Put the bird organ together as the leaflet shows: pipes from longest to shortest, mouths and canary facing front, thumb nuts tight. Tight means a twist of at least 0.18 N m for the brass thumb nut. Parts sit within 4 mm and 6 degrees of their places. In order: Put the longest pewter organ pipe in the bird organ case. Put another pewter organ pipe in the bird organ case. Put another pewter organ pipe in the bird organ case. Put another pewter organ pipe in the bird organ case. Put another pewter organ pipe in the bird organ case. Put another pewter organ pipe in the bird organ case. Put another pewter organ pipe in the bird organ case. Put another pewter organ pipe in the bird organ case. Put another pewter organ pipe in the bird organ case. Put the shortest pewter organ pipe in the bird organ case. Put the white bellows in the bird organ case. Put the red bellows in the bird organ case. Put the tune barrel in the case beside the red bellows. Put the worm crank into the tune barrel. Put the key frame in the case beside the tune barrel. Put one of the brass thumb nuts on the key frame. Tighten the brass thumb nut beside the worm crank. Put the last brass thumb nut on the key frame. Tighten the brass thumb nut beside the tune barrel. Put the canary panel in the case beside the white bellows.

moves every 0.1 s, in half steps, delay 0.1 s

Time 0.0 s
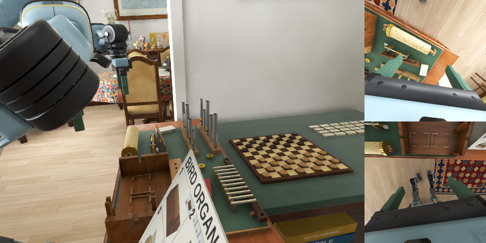C521 R433550388500600500538500408110e459510316 L437553482500600500461500592110e368514513

hold
R500494500e508512507 L500494500e505508503
R500482500e517526519 L500480500e512518507
R500468500e520526525 L500466500e517518507
R500454500501500498500e516514529 L499454502501500498500e517508503
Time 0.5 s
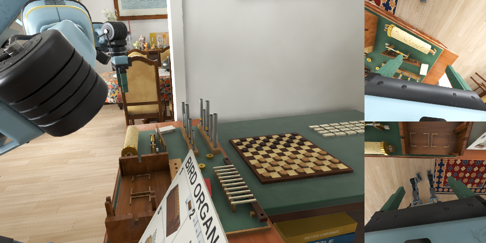C521 R433547388500600500538500408110e461513318 L437550482500600499462500592110e369516513

R498450499e509504528 L500450500e514496499
R498456499e506496522 L498456499e514488496
R500460500e502488517 L500458500e509482496
R502462501e501484514 L500460500e507480495
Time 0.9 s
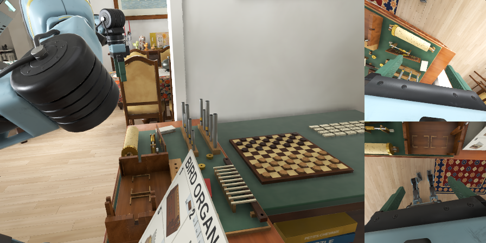C521 R432537387501600500538500408110e463514324 L437539482501600500462500592110e372516513

R500460500e499482513 L500460500e507480495
R500456500e497474510 L500458500e508478493
R500462500e495466502 L502464501e504474493
R502478501e492470493 L502478501e499472497
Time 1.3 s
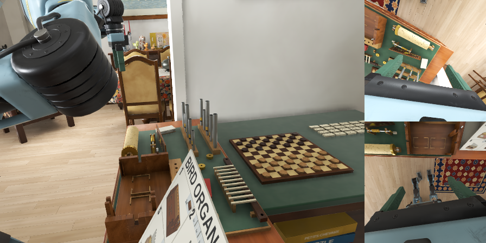C521 R432527388501600500538500408110e463509326 L437530482501600500462501592110e374511512

R502494501499500502500 L502496501499498502500
hold
hold
R500496500
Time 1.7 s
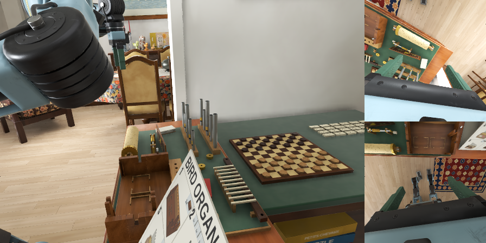C521 R433526388500600500538500408110e462506325 L438529482499600499461501592110e374508511

hold
B500500499
B503501492
B509502479
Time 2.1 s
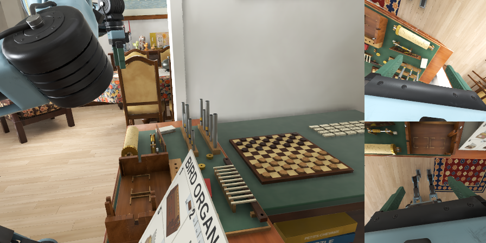C521 R433526387500600500538500407110e462506325 L438529482500600499461501592110e374508511

B516502463
B522503450
B527504440
R503500499 B529504433
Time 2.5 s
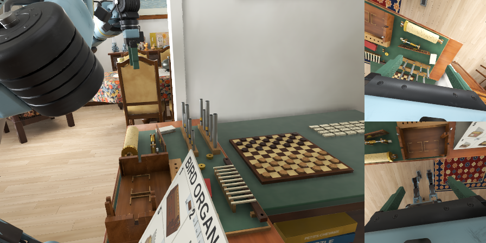C521 R440526380500600500526500404110e462506317 L457529473500600499473501596110e393508511

L500500500 B530504430
B530504430
B528503435
B524503443
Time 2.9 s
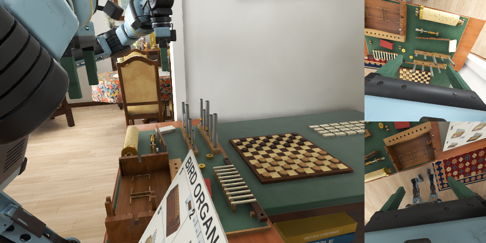C521 R450526366500600500505500400110e458506299 L486529453499600499494501600110e431508503

B520503454
B514502467
B507501483
hold
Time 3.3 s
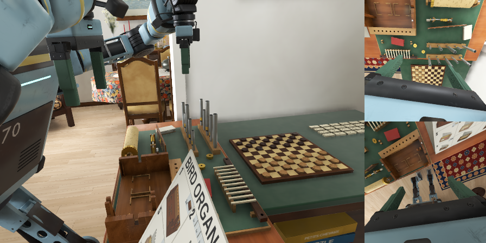C521 R455526356500600500493500400110e454506287 L502529438499600500507501600110e457508493

hold
hold
hold
hold
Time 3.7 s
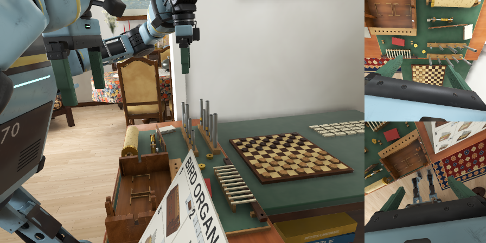C521 R455526356500600500493500400110e453506287 L501529438500600499507501600110e458508493

hold
hold
hold
Le496486506
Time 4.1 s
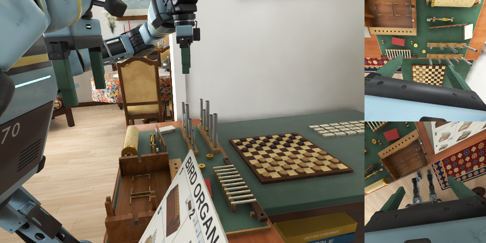C521 R455526356500600500493500400110e453506287 L502529438499600499507501600110e458508493

Re500500500 Le488470507
Le486464507
Le486464505
Le484462505
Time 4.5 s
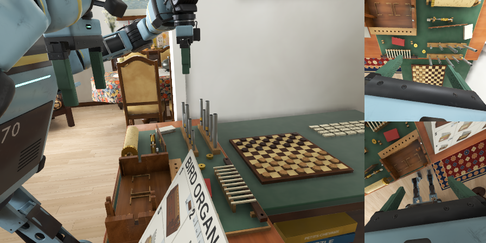C521 R455526356500600500493500400110e453506287 L502529438499600500507500600110e456503494

L500500500e484462503
Le484462501
Le486466499
hold
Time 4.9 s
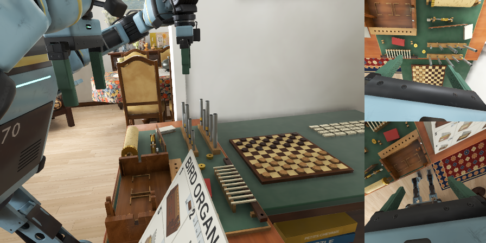C521 R455526356500600500493500400110e453506287 L502529438499600500506500600110e452494495

hold
hold
hold
hold
R503500484500500496500e487490477 L501510518498502496460
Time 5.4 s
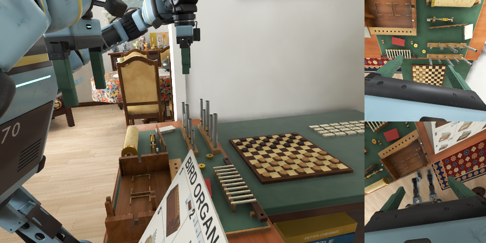C521 R455526356500600500493500400110e453506287 L502529438500600500506500600110e451492494

R508500464502500490500e468478452 L504520542498504490460
R513500441503502482500e444470421 L505534568499508482460
R518498419503502474500e419466402 L506544586497510474460
R518498409505500472500e403476397 L505554596497510474460
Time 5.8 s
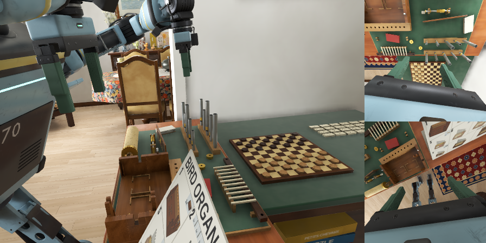C521 R457526346510599501492502400110e446502277 L503534449510599498511501599071e447496502

R519498407505500470500e402502405 L505554596497510474470
R521498405503500470500e408526415 L508554592495510472500
R521500405503500472500e411540430 L508558590495510474500
R521496407503500472500e405542435 L508556590495510474500
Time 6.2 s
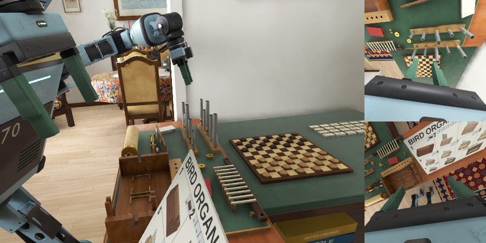C521 R462526325532595505493507400110e426502256 L504547470530595493519501598034e430507519

R518496413503500472500e402538447 L506562590495510474500
R515496433501500478500 L506562588495510474500
R510498456501500486500 L504560582493508476500
R505498478 L505548566495506480500
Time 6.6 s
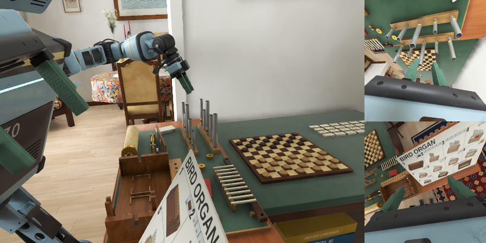C521 R465525308548587507495510401110e406510244 L506560489547587486526501597034e412518528

L504534546497506486500
L503516524498502492500
hold
L500500498500500500500
